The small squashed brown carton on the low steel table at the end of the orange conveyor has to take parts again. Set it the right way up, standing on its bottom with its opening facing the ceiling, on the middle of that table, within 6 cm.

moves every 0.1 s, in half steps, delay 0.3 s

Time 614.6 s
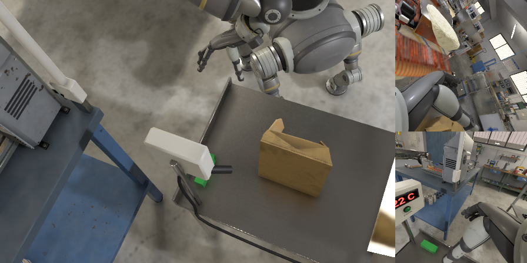C564 R479706383482588456407500538081t513490603i518589604m503590605r489590602l476588586e444639419 L589692382421495439445462574081t513510603i518411604m503411605r489410602l476412586e625744478

hold
R502502500
R504510502502500494500
R510524507507500486500
R517542511509502479500e488524503
R529556516512502471500e492532500
R539568520516504463500e484548503
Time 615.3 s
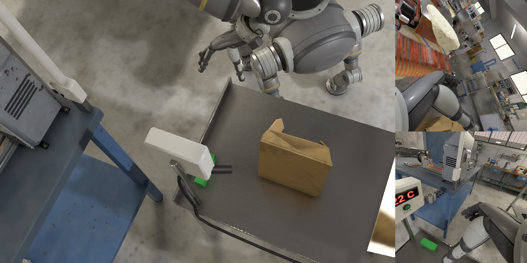C564 R480707383484589457407501538081t513490603i518589604m503590605r489590602l476588586e443640419 L589692382421495439445462574081t513510603i518411604m503411605r489410602l476412586e625744478

R550576527519504455500e484558505
R562580534519508447500e481566511
R578580539520512439500e479576517
R590576542520514433500e480584525
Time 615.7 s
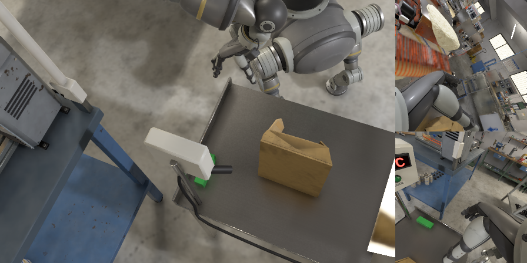C564 R488721387506594467411520541081t513490603i518589604m503590605r489590602l476588586e441647419 L589692382421495439445462574081t513510603i518411604m503411605r489410602l476412586e625744478

R601568544520518427500e484590529
R610556541521526425500e486596537
R614542535519532423500
R613526527517538421500e497598554
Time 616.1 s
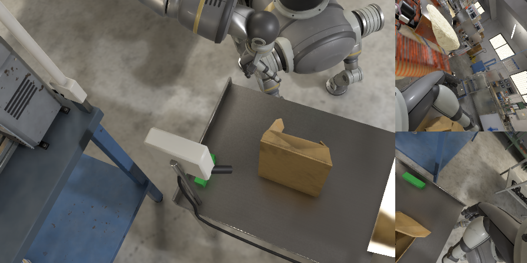C564 R506737396546586479432550554081t513490603i518589604m503590605r489590602l476588586e436663423 L589692382421495439445462574081t513510603i518411604m503411605r489410602l476412586e625744478

R605510514517546421500e502592560
R594500500515552423500e510592567
R577494487515558427500e515592577
R556492475514564433500e523586584
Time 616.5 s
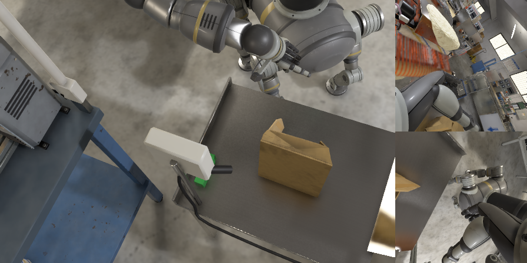C564 R532744403581551471484566573081t513490603i518589604m503590605r489590602l476588586e435684432 L589692382421495439445462574081t513510603i518411604m503411605r489410602l476412586e625744478

R536494468516570441500e529578588
R516500465517572447500e535572590
R494512464517574453500e541564591
R478522467518574461500
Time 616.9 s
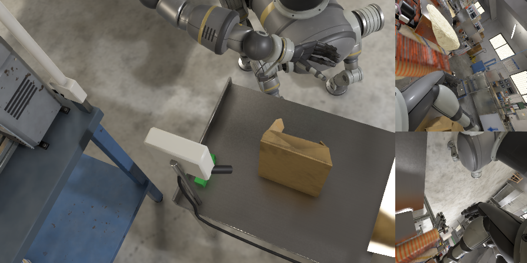C564 R547742398577513438550549572081t513490603i518589604m503590605r489590602l476588586e438704448 L589692382421495439445462574081t513510603i518411604m503411605r489410602l476412586e625744478

R467530476520572469500
R459538485520570475500e547536581
R454544495521564481500e551532579
R456546505521558485500e548524571
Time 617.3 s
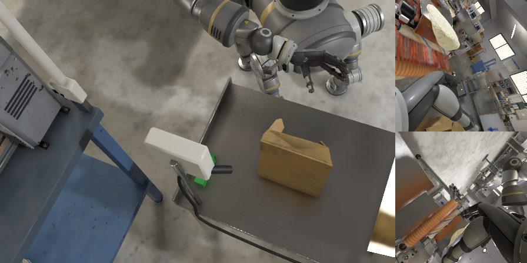C564 R543744390535505407592517536081t513490603i518589604m503590605r489590602l476588586e446718467 L589692382421495439445462574081t513510603i518411604m503411605r489410602l476412586e625744478

R457548513521552489500e542516559
R463542518519546491500e539512550
R469538520516538495500e531508542
R477532519514528497500
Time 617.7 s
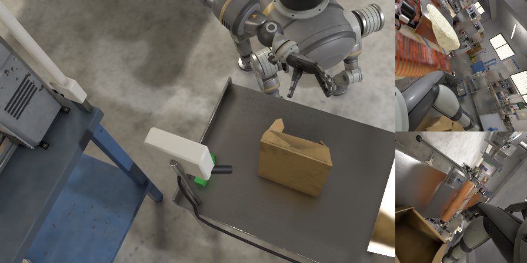C564 R532754389491518402600502492081t513490603i518589604m503590605r489590602l476588586e456724483 L589692382421495439445462574081t513510603i518411604m503411605r489410602l476412586e625744478

R483524517512520497500
R489514511506514498500
R496506506
R500502502502502500500
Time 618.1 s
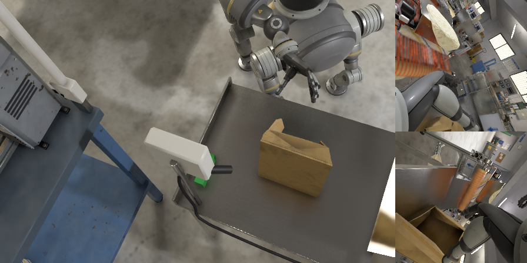C564 R525763394468531410594500467081t513490603i518589604m503590605r489590602l476588586e463726493 L589692382421495439445462574081t513510603i518411604m503411605r489410602l476412586e625744478

hold
hold
R498500496
R491506485t500503501i500497501m500496500r500496500l500497501
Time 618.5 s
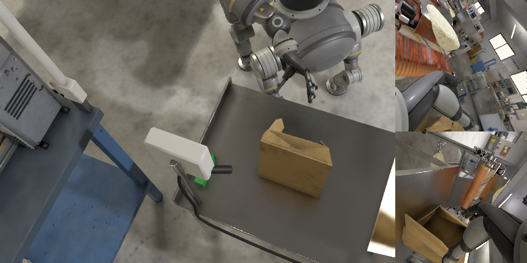C564 R524764395464533413592501462081t513490603i518589604m503590605r489590602l476588586e465726495 L589692382421495439445462574081t513510603i518411604m503411605r489410602l476412586e625744478

R482512473498500500500t500507501i500493501m500493500r500493500l500495503
R473518456t500510501i500490501m500490500r500490500l500493504
R467522446t500511500i500490500m500490500r500490500l500494503
R462524440t500510500i500490500m500489500r500490500l501494503
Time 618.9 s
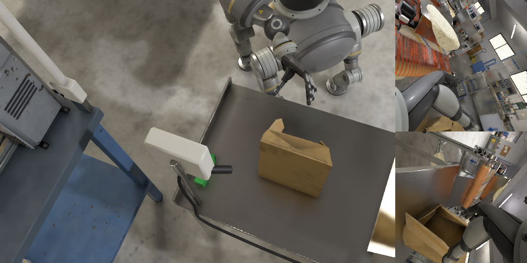C564 R523765394464533413593501462081t513490603i518588604m503589605r489589602l476587586e465727494 L589692382421495439445462574081t513510603i518411604m503411605r489410602l476412586e625744478

R462524442t500510500i500490500m500489500r500490500l501493502
R467520450t500511500i500490500m500489500r500489500l500491502e486506459
R474516460t500511500i500489500m500489500r500489500l500490500
R482510473t500511500i500489500m500489500r500489500l499492499
